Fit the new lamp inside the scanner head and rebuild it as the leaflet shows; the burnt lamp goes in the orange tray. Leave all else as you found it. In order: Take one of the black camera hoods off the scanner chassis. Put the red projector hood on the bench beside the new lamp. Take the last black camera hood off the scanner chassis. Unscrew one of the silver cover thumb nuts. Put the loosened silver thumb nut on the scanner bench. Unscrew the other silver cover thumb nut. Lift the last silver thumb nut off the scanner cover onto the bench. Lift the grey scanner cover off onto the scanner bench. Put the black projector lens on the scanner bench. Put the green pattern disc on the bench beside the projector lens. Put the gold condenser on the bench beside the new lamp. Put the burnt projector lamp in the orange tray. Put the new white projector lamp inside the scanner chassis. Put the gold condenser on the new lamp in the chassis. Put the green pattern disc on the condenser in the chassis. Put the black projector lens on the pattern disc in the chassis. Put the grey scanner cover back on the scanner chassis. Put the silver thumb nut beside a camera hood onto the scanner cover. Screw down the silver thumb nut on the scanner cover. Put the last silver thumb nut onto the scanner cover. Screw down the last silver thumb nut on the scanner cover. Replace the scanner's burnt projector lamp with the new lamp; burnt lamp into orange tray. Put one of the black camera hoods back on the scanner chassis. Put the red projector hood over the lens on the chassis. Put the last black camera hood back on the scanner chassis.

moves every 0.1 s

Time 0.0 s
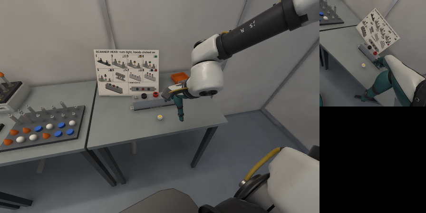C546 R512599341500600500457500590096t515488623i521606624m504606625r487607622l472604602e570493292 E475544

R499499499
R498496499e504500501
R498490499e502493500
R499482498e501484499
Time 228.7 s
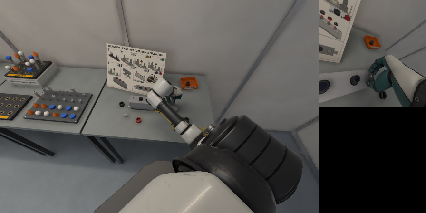C553 R514658379500600500559500581024t516527624i524565625m506565626r490542556l478542551e543628293 E459553

R499499499500446500500t500499500m500504500r500500501l500500501
R498499499499445500500t499500500i500501500m500502500r500500503l500499504
R498499499499445500500i500501500r500499504l500499503
R498499499499446501500i500501500r500498506l501498505
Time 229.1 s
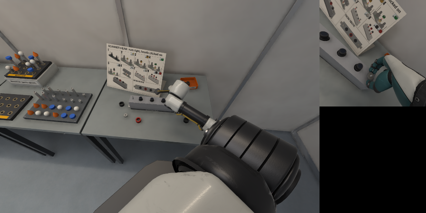C553 R514658379502600500485500599027t516525624i524567625m506568626r490542559l478541554e572614295 E459553

R498498499499452501500r500500504l501500503
R498498499499458501500i500501500r500500504l500500503
R498498499499462501500l500500502
R499499500499465501500r500500502
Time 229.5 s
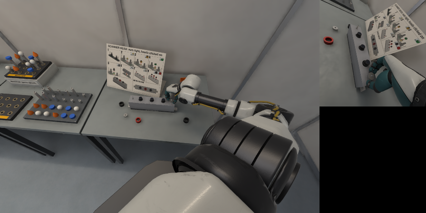C553 R514658379501600500429501570028t515525624i524568625m506568626r490541564l478540558e585593305 E459553

R500499501499468501500r500500502
R500498501500469501500l501500501
R500498500500469500500r500499501
R500498499499468500500l501499501
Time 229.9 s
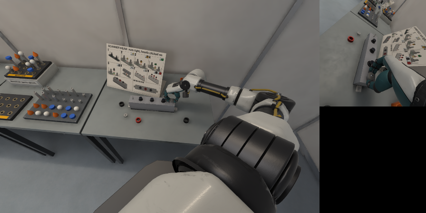C553 R514658379501600501405501531028t515525624i524568625m506568626r490541566l479540559e583589311 E459553

R499498499499464500500
R499498500500459500500
R499498499500454500500
R499499499499451500500
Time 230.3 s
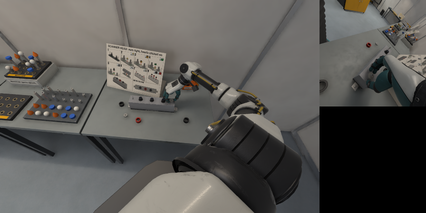C553 R514658379500600501403500474028t515525624i524568625m506568626r490540566l479539560e569599317 E459553

R499499499499451499500
R499500498499461499500
R499501498499475499500
R501501498500487498500
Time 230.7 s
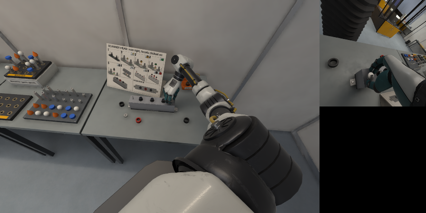C553 R514659379499600500432499426028t515525624i524568625m506568626r490540566l479539560e549605323 E459553

hold
hold
hold
R499498498500500500500t500505500i500496500m500494499
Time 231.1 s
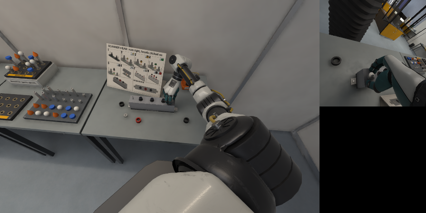C553 R514659379500600500435500424028t515525624i524568625m506568626r490540566l479539560e547605324 E459553

hold
Rt499505500i500496500m500494500
Rt499499500i500496500m500496500
Ri500496501m500501500
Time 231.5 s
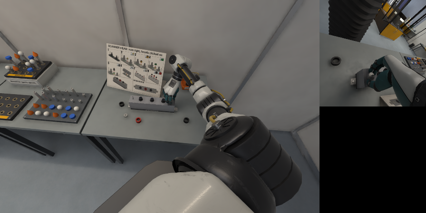C553 R514659379500600500435500424021t515527625i524563625m506562626r490540566l479539560e547605324 E459553

R500499499i500496500
Ri499494500
Rt500505499i499497499m500497499
Rt501510498i499496499m500495499r500500498l500501498
Rt501513497i499494497m500494498r500500497l501500497
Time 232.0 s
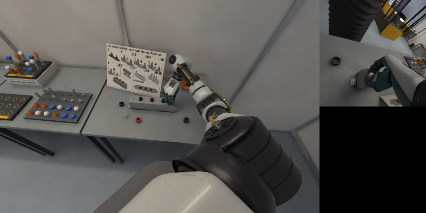C553 R514659379500600500435500424018t515528624i524561626m506562625r490540565l479539558e547605324 E459553

R500498499500504500500t501513497m500494498r500500497l501500497
R500499499501522500500i498493498r500500497l501500497
R500499499501542500500i498493498r500500497
R501498499501551500500t502513496i498492497m500493497r500500497l500500498
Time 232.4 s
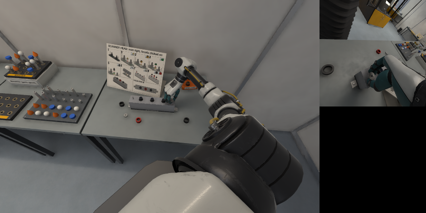C553 R514659379501600501411501455017t515530624i524561626m506562625r490540561l479539555e558604320 E459553

R500498499500551500500t502514496i498490497r500500497l500500498
R500498499500546501500t502516495m500491496l500500498
R499498499501541501500r500501497l500501498
R499499499501537500500
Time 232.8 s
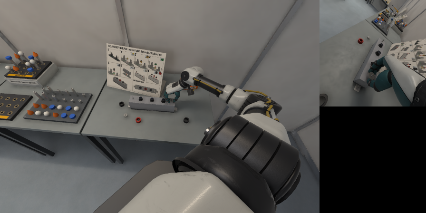C553 R514659379501600500402501517017t515530624i524561626m507562625r490540558l479540552e579593313 E459553

R499499499501535500500l500501499
R499498499501533501500
R499498499501532501500r500501499l500501499
R499498499501532500500
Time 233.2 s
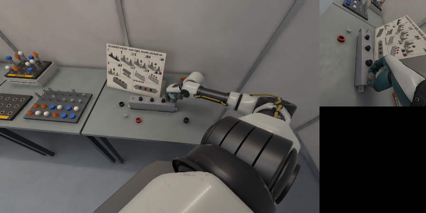C553 R514659379500600500421500561017t515530624i524561626m507562625r490541557l478541551e585590308 E459553

R499498499501534500500
R499498499500536500500t501510497i499492497m499494497r500501499
R499498499500541500500t502513496i499491497m499492497
R499499499501548500500t502515496r499502499
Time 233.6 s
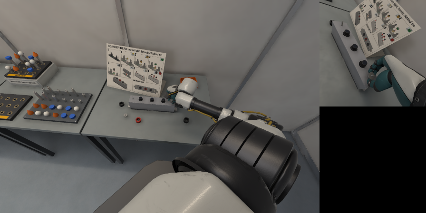C553 R514659379499600500465500594017t515530624i525561626m506562625r490542556l478541551e581604299 E459553

R499498499501555499500i498491497m500491497
R499498499500557499500t502516495
R499498499500558499500t501516495
R499498499500558499500
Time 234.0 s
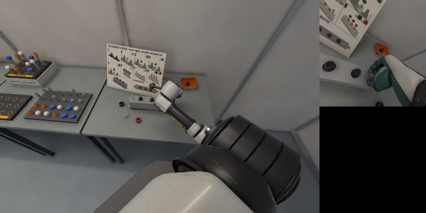C553 R514659379499600501545500589017t515530624i524561626m506562625r490543556l478541551e553626292 E459553

R499498498500557499500
R499498498500557500500
R499498498499545500500
R499498498499523499500
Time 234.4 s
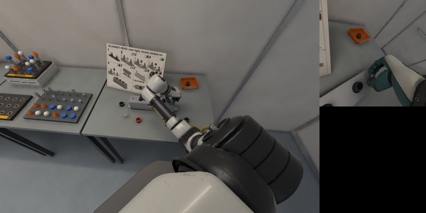C553 R514659379500600501592500539017t515530624i524561626m506562625r490543556l478541551e530628298 E459553

hold
R500497498500501500500t501511497i498493498m500494497
hold
Rt501513496i498492497m499493496
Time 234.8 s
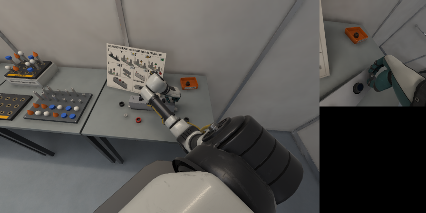C553 R514659379500600501593500537017t515529624i524561626m507562625r490543556l478541551e528627299 E459553

R499497498500498500500t500507499i499496499m499496499
R499495498500495500500t500501500i501500500m500500501
R499495498500483500500t500498500i500502500m501502500
R500496499500465500500t500496500i500503500m501504500
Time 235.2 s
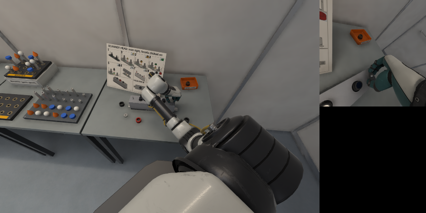C553 R514658379500600500585500553021t515528624i525564626m506564626r490543556l478541551e530628298 E459553

R500497499499451500500t500494500i499507499m500505499r500499502l500499501
R500498499500446500500t500497500i499505499m500504499r501496504l501497503
R500499499500445500500r500499505l501498505
R499499499500445500500t500501500i500500501r500499503
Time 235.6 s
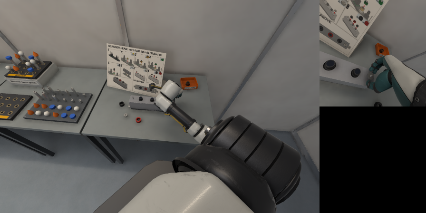C553 R514658379501600500524500597030t515524624i524569625m507569625r490541560l479539555e553626292 E459553

R498498499500445500500i500499500r500501504
R498498499499446501500i500499500r500501503l500500504
R498498499499449501500r500501503l500501503
R498498499499455501500m500499501r500500502l500500502
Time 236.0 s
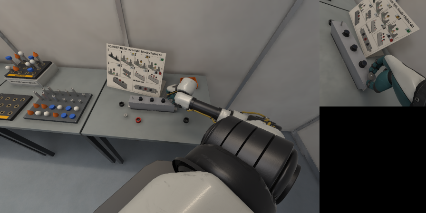C553 R514658379501600500450500587029t515525624i524568625m507569625r490542564l478539559e580605299 E459553

R499499500499459501500l501500501
R499498500500463501500r500499501
R500498501500467501500
R500498501499469500500r500499501
